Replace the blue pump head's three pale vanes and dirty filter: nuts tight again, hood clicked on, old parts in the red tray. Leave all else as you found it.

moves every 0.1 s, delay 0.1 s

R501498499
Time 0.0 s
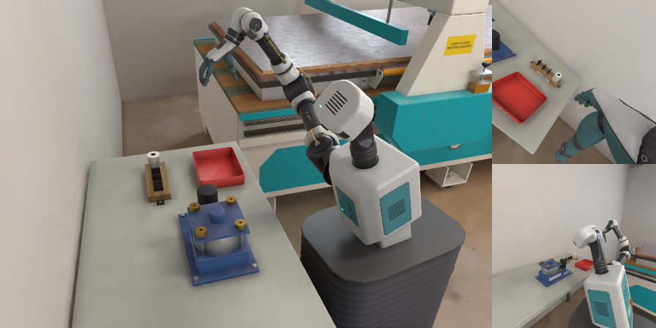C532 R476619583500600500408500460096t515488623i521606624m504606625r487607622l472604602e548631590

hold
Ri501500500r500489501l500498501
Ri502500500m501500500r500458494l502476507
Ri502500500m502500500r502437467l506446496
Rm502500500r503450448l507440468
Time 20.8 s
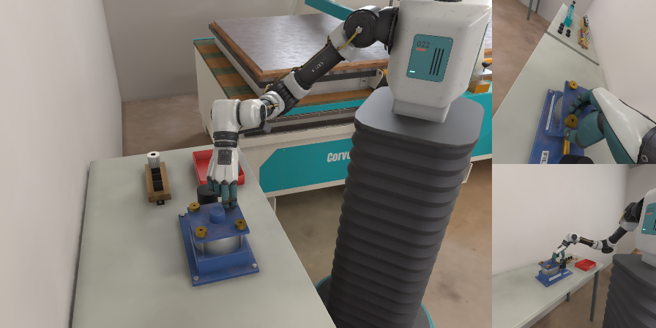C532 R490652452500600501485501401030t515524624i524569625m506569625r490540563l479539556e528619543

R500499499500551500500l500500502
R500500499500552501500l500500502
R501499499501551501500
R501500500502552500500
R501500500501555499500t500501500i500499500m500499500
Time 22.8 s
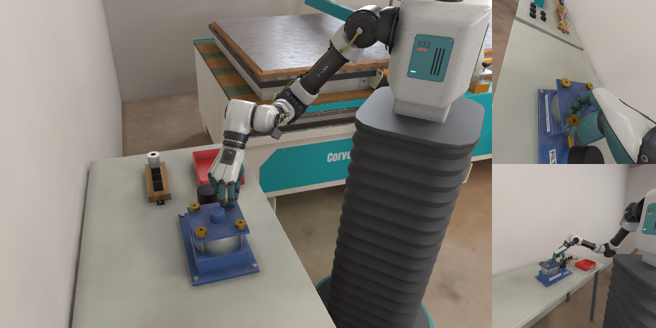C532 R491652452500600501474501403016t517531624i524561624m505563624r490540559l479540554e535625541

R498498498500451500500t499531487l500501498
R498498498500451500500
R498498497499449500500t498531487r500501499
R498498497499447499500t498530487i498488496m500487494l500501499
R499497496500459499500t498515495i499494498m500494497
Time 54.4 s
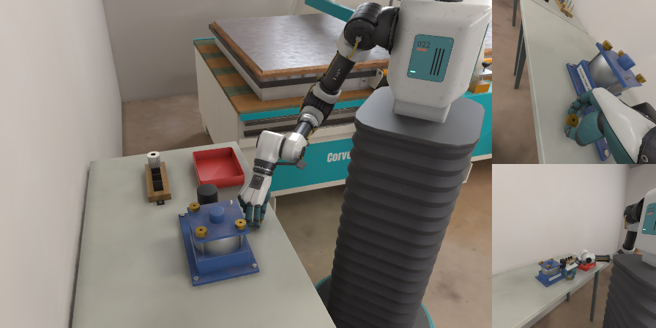C532 R508683468500600499454499411022t516528624i524565625m505566625r490544556l478542550e561632557

Ri500505500m501506500r500496504l501498505
R500498499t500497500m501502500r500499504l501499504
R500490499r500498504l501498504
R500480498500501500500r500499506l500499504
R500469497500510500500m500500501r500499505l500499504
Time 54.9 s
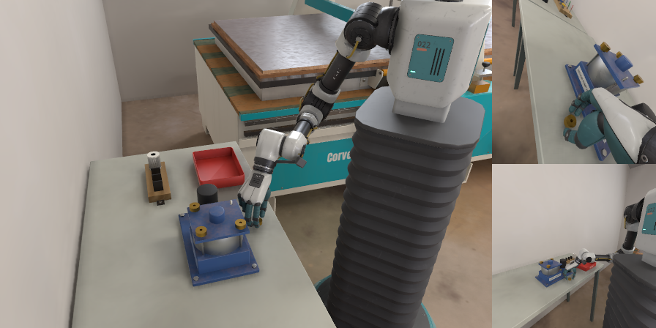C532 R508680468500600499453499412032t516523624i524570625m506570625r490540561l479539556e561632558

R499460494500520500500r500501503l500501503
R497450486501528500500r500500502l501500502
R494444478501534500500r500500501
R491446468501537500500
R489452460501536500500
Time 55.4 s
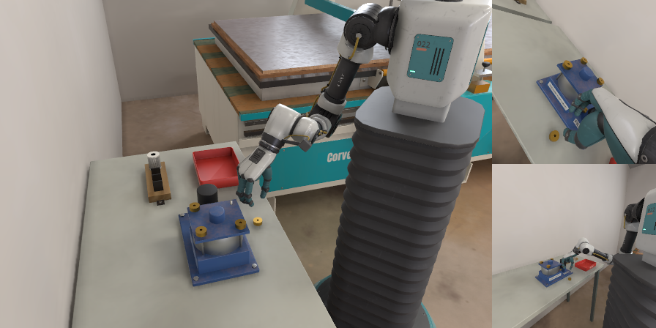C532 R506656461500600499419499442033t515523624i524570625m506571626r490540566l479539560e564638542

R488462455501534499500
R487474453501532500500
R488489454501530500500
R489502457501527500500
R491510466500522501500
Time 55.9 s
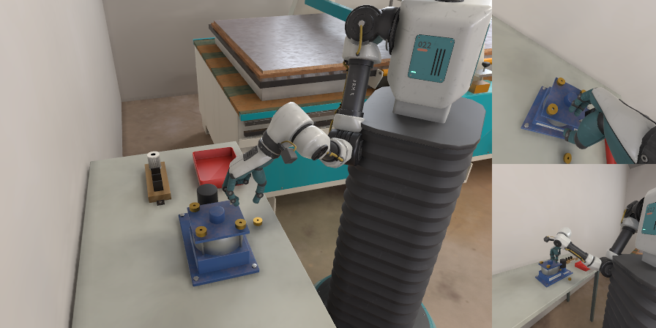C532 R499643437501600500400501499033t515523624i524570625m506571626r490540566l479539560e570635491

R494513476500516501500
R498513488500510500500
R500511496
R501509500
R502507501t500505500i500496500m500495500
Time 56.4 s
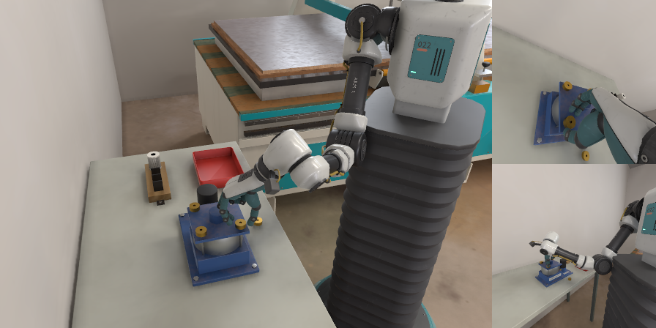C532 R496650428500600501402500520033t515523624i524570625m506571626r490540566l479539560e568630481

R502504501t500510500i500490500
Rt499507500m500494500
R501500500t499501500i500496500m500494500
R501499500t500501500m500499500
Rt501513496i499495498m500495497r500500499l500501499
Rt503526491i498489496m500490495r500500497l500500497
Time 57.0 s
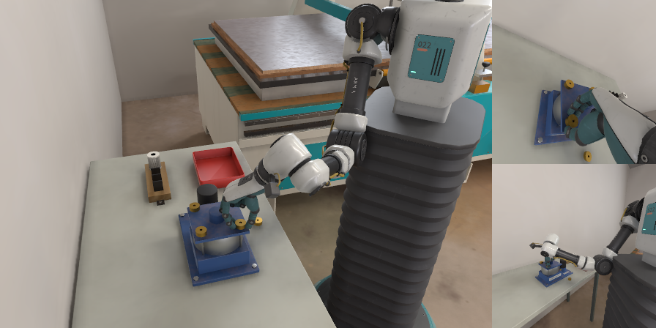C532 R496652429500600500402500520021t515528625i524563625m506565626r490540566l479539560e569630482

Rt503528490i498488496m500488495
Rt503524492i498489497m500489496r500500497l501500497
R501498500500489500500t503523492r500500497
R501499500500468500500r500500497l501501498
R501499500499451500500t503525491i498489496m499488495r500500497l500500498
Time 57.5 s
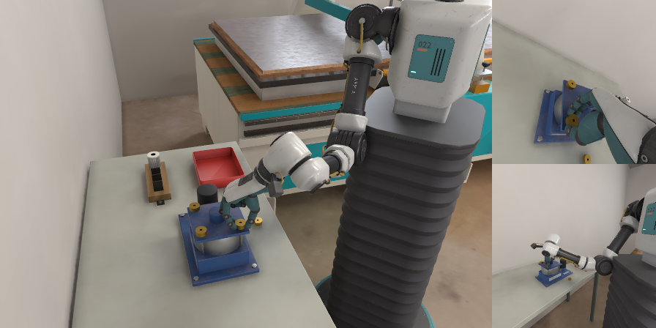C532 R496652429501600501400501499018t515530624i524561625m506564625r490540561l479539555e569633486

R500499500499445500500t503528488i498488495m499487494r500500497l500500498
R500499500499445500500t503531487i498486495m499486494l500500498
R500498500500448501500t502533486i498485495m500486494r500501498l500501498
R500498499500448501500
R500499499499449500500i497485494r499501499l500501499
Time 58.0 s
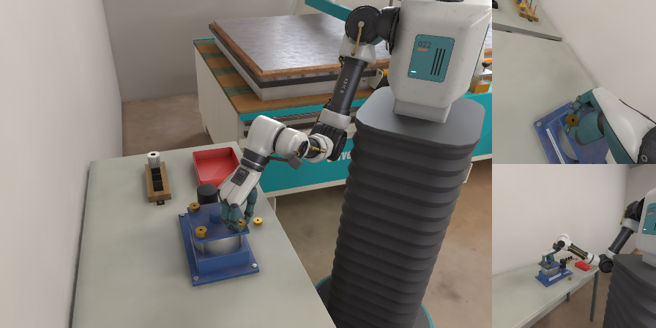C532 R497652429500600501439500421016t517530624i524561625m505563625r491540558l479540552e559636501

R500499499499449499500
R500499498500447499500t500531487i497486495m500488495r500501499l500501499
R500499498500445499500
R500499498500444499500
R500498498499448499500t500524491i498490496m500491496r500501499
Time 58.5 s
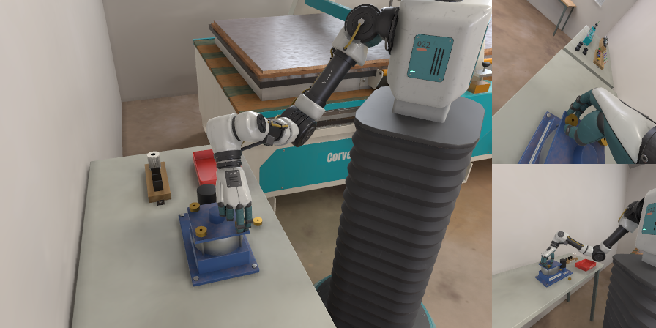C532 R497652429500600501532501405017t517530624i524561625m506563625r490542557l478541551e537628509

R500498498499468499500t500508498i499496499m500497499r499500500
R501498498500493500500t500499500i500501500m500501500r500499500
R501498499500521500500t499497500i500503500m500503500
R501499499500543500500t498496500i500505500m500505500
R501499500500554500500t497497499i499506499r500499503l500499504
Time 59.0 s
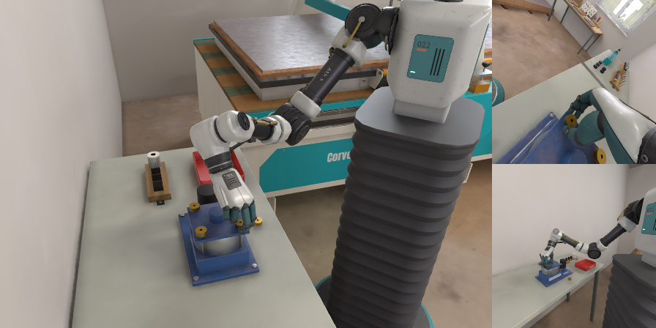C532 R496652429500600500548500412023t518526625i524564625m506565625r490541556l478541551e532623503

R502499500500556500500t497497500i499504500r500499506l500499503
R502498500500554500500t498499499m501502500r500499505l501498506
R502498500500552500500t499501500
R501499500501551500500r500500502l500500503
R501500500501552500500r500500502l500500502
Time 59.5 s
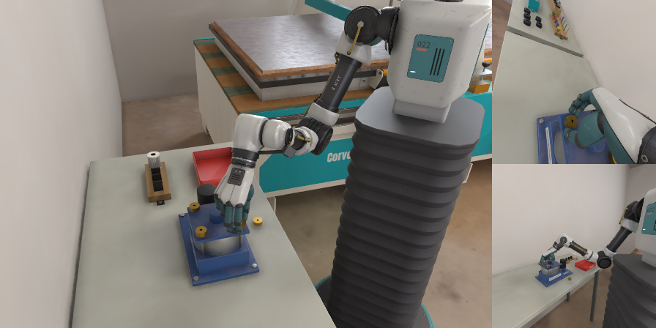C532 R496652429501600499445500417030t515524624i523569625m506569625r491540563l479539558e555636505

R501499500501553501500r500500502l500500502
R502499500501554501500r500500502
R502499500501556500500
R501499499501557500500i500499500r500501501
R501498499502556500500t500504500i500495500m500496500
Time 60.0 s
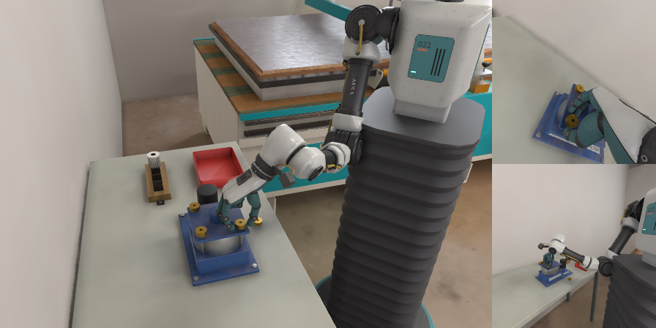C532 R496652429501600499400501492029t515525624i523569625m507569625r491540565l479539560e569634489

R502498500502556500500
R502497500501542501500t500504500i500495500m500496500
R501497500501519501500t500499500i500495500m500496500
R502498501500491500500t500506499i500497499m500497499
R502498501500464499500t502519494i499492497m499492496r499500498l500500498
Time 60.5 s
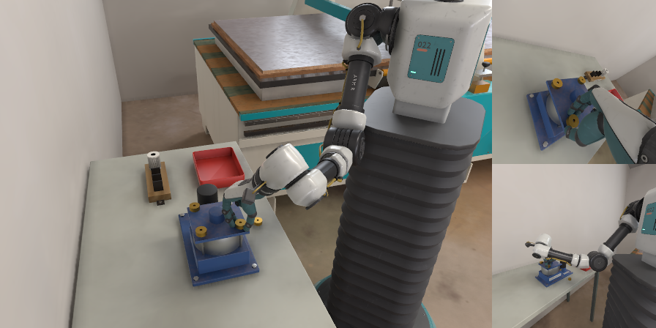C532 R496652428500600500417500556021t515527624i524562626m507565625r491540566l479539560e565625475

R503498501500448500500t503530488i498487495m499487494r499500497
R502498501500444501500t503531487i498486494m499486493l501500497
R501498501500444501500i497484494m500485493r500500497
R500498501500444500500t501529488m500485494r500500497l501501498
R500497501500446500500i497485495l501500498
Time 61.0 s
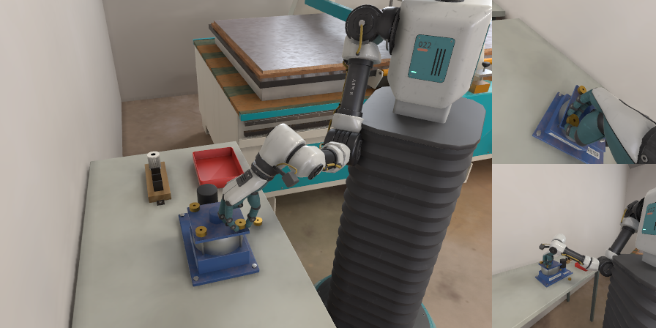C532 R497652428501600500406501465016t517531624i523561624m506564624r490540562l479539556e569635490

R500497501500447501500t500530487r500501497l500500498
R499498500499448501500
R499498500499448500500r500501497l500500498
R499498500500448500500
R498498500500446500500r500501498l500501498
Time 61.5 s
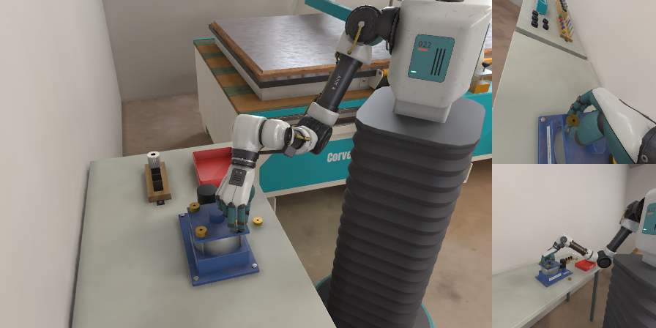C532 R497652429500600500477500403016t517530624i523561625m506563625r490541558l479540553e549634508

R498498499500445499500
R498498499500444499500
R498497498499451499500t499521493i499491497m499491497
R499497497499473500500t499505499i500498499m500498499
R499498497499498500500t499499500i500501500m500502500
